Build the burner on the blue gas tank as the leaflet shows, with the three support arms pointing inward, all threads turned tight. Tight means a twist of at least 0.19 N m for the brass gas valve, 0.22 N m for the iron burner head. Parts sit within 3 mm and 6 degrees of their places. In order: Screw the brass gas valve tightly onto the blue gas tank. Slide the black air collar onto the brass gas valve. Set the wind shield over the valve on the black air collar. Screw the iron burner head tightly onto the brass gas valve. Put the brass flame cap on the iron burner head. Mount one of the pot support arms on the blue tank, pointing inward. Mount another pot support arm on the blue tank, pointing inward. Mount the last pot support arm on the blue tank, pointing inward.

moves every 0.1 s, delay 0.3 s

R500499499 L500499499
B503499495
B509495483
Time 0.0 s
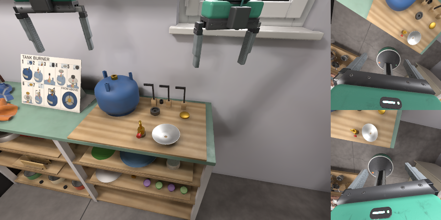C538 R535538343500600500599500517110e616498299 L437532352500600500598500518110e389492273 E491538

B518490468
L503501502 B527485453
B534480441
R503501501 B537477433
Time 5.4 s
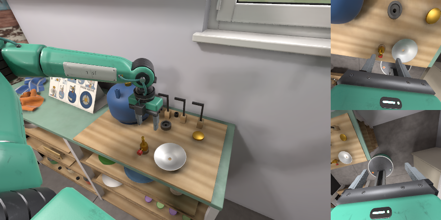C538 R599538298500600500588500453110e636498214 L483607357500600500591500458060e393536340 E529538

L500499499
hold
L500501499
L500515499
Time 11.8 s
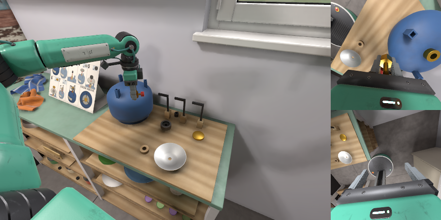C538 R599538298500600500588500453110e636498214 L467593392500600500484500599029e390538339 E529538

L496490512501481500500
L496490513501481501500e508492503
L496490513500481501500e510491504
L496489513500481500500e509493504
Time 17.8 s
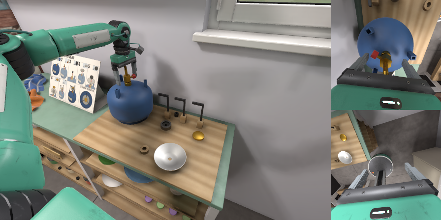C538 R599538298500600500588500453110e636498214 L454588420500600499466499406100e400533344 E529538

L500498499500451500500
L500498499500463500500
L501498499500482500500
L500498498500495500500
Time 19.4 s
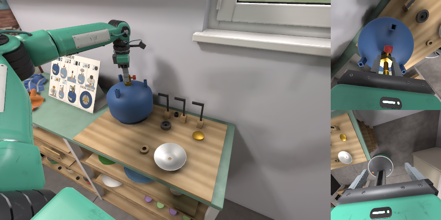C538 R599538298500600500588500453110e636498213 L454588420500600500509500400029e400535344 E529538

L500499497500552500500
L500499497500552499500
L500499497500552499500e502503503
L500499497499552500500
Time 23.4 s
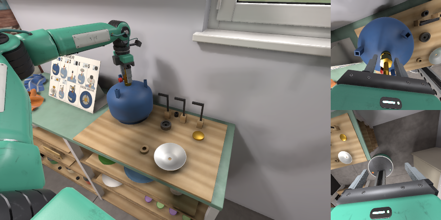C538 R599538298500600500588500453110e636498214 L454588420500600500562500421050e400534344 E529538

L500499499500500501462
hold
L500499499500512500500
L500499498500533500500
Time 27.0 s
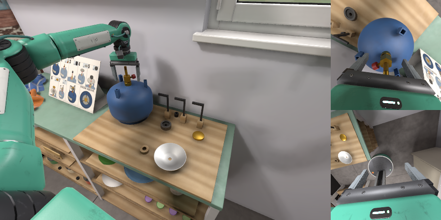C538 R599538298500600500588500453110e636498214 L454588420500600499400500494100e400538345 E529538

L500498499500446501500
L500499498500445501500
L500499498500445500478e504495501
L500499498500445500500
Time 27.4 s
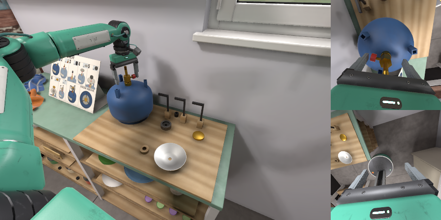C538 R599538298500600500588500453110e636498214 L454588420500600500436500423100e400536344 E529538

L500497499500445500460
L501498499500449500472
L501499499500455500500
L500499499500473501500
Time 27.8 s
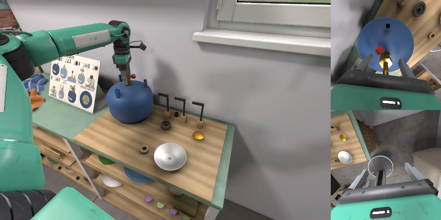C538 R599537298500600500588500453110e636498214 L454588420500600500513500401068e400535344 E529538

L500499498500491501500
hold
L500498498500500500460
L500498499500500500460
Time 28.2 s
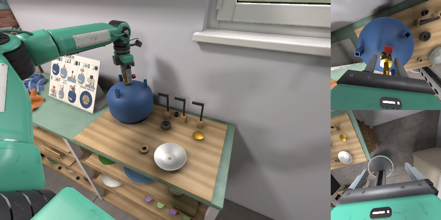C538 R599537298500600500588500453110e636498214 L454588420499600499561500421050e400534344 E529538

L500499499501500500470
hold
L500499499500504500500
L500499499500522500500e503498501
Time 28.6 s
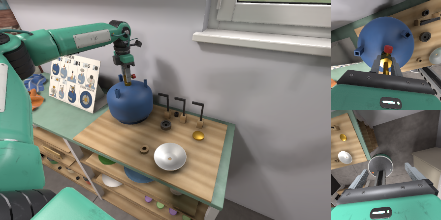C538 R599537298500600500588500453110e636498214 L454588420499600499561500421029e400534344 E529538

L500499499500541499500
L501499499500550499500
L501499498500552499500
L501499498500554499500
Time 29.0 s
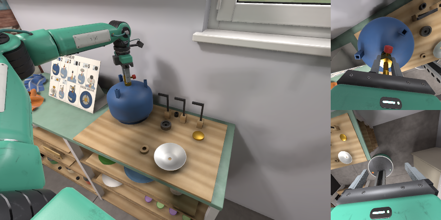C538 R599538298500600500588500453110e636498214 L454588420499600500542500409029e400534344 E529538

L501499498499554499500e502501501
L500499498499553500500
L500499498499553500500
L500499498499553500500
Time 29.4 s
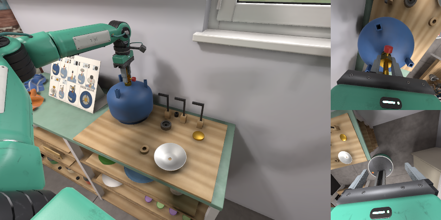C538 R599538298500600500588500453110e636498214 L454588420500600500466500406029e400536344 E529538

L500499498499552500500
L500499498499552500500
L500499498499553500500e503501502
L500499498499553500500
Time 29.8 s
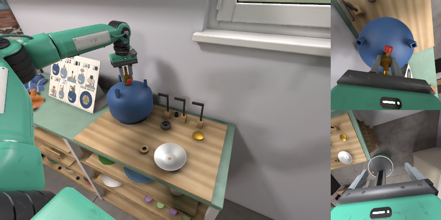C538 R599538298500600500588500453110e636498214 L454589420500600500409500458029e399537344 E529538

L500499498499552500500
L500499498499553500500
L500499498499549500500e504501502
L500499498499530500500
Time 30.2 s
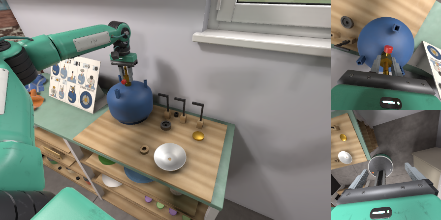C538 R599538298500600500588500453110e636498214 L454589420500600500406500534029e399539345 E529538

L499499498500512500500
hold
hold
L499499498500499500527
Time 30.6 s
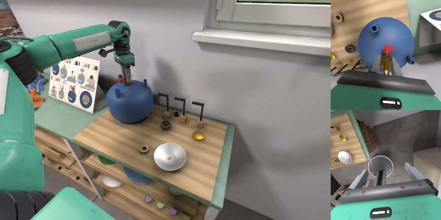C538 R599538298500600500588500453110e636498214 L454589420500600500439500579029e399539345 E529538

hold
hold
L501498499
L501498499500497500540
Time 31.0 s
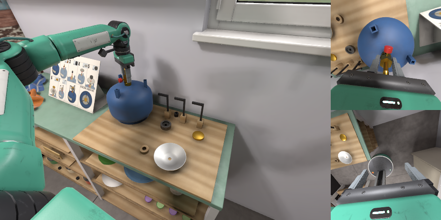C538 R599537298500600500588500453110e636498214 L454589420500600500439500579055e399539345 E529538

L501498498500481501540
L500499498500463501523
L500499499500452500500
L500499499500447500500e503495500
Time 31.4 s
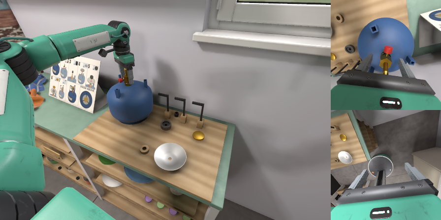C538 R599537298500600500588500453110e636498214 L454589420500600500430500572096e399539345 E529538

L501498498500445500500
L501497498501446500500
L500499499500445500500
L500499499500445500500
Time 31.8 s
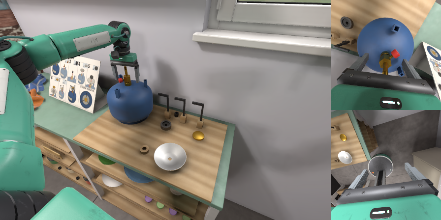C538 R599538298500600500588500453110e636498214 L454589420500600499401500514100e399538345 E529538

L500499499500445501500e505494501
L500498498500445501500
L501498498500445500500
L500499498500445500478
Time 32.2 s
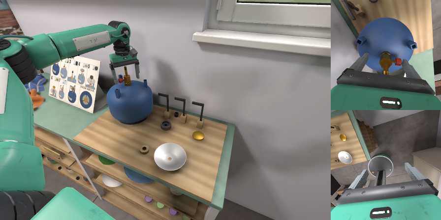C538 R599538298500600500588500453110e636498214 L454589420500600500422500438100e399538345 E529538

L500499499500445500500e504495501
L500499499500445501464
L500498499500449501500
L500498498500456500500
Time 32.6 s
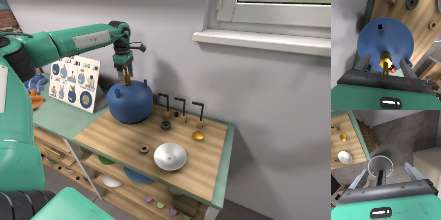C538 R599538298500600500588500453110e636498214 L454589420500600499492499400078e400536344 E529538

L501499498501473500500
L500499498
hold
L500498499500500500460
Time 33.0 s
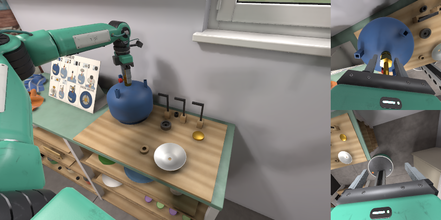C538 R599538298500600500588500453110e636498214 L454589420500600500558500419050e400534344 E529538

L501499499500500500460
L501499499500500500460
L500499499
L500499499500504500500
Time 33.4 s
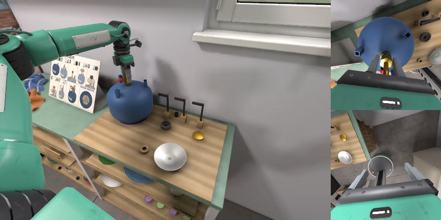C538 R599538298500600500588500453110e636498214 L454589420500600500561500421030e400534344 E529538

L500499499500522500500
L500499499500541500500e503501502
L500499499500551500500
L500499498500552500500
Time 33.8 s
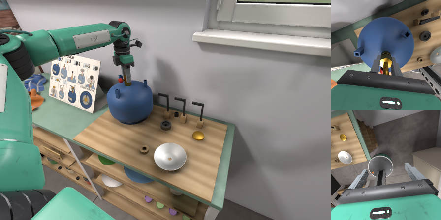C538 R599538298500600500588500453110e636498214 L454589420500600500556500417029e400534344 E529538

L500499498500553500500
L500499498500553500500e503501503
L500499498499553500500
L500499498499553500500
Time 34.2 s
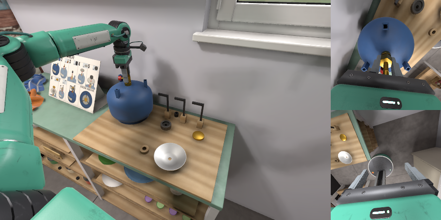C538 R599538298500600500588500453110e636498214 L454589420500600500476500403029e400536344 E529538

L500499498499552500500
L500499498499553500500
L500499498499553500500e503502502
L500499498499552500500
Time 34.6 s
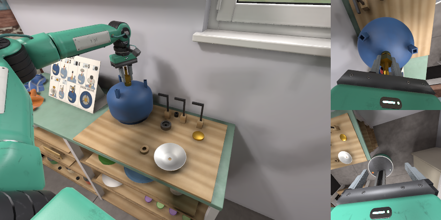C538 R599538298500600500588500453110e636498214 L454589420500600500420500441029e399537344 E529538

L500499498499553500500
L500499498499553500500e503500501
L500499498499552500500
L500499498499549500500
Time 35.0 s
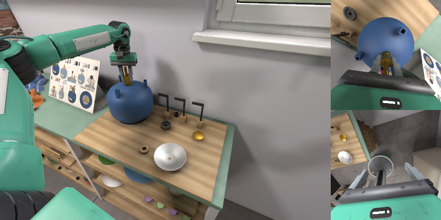C538 R599538298500600500588500453110e636498214 L454589420500600500403500525029e399539345 E529538

L500499498500531500500
hold
hold
hold
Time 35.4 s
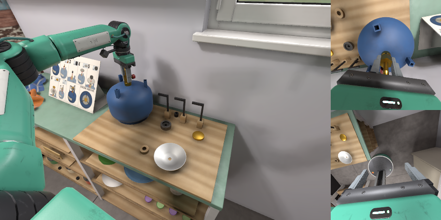C538 R599538298500600500588500453110e636498214 L454589420500600500436500577029e399539345 E529538

L500499498500500500527
hold
hold
hold
L500499499500489500540
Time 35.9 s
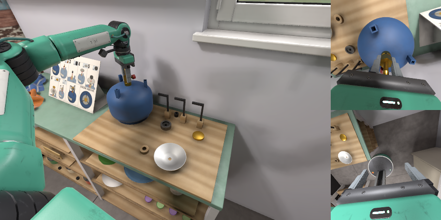C538 R599538298500600500588500453110e636498214 L454589420500600500439500580030e399539345 E529538

L500499499500471500540
L500498499500457500523
L500498498500449500500e504496502
L501498498500446501500
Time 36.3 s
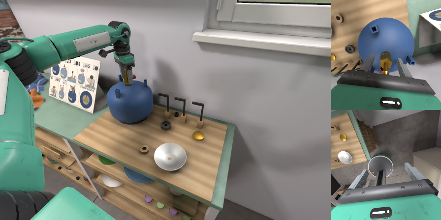C538 R599538298500600500588500453110e636498214 L454589420500600500434500576077e399539345 E529538

L501498499500446501500
L500499499500445500500e504495501
L500499498501445500500
L500498498501445500500
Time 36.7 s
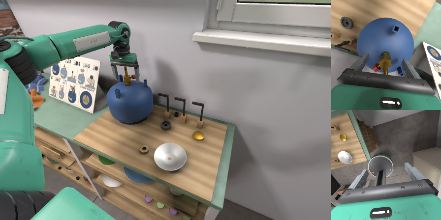C538 R599538298500600500588500453110e636498214 L454589420500600500401500515100e399538345 E529538

L500498498500445500500
L500499499500446500500
L501499499500445500500e505495502
L500499499500445500478
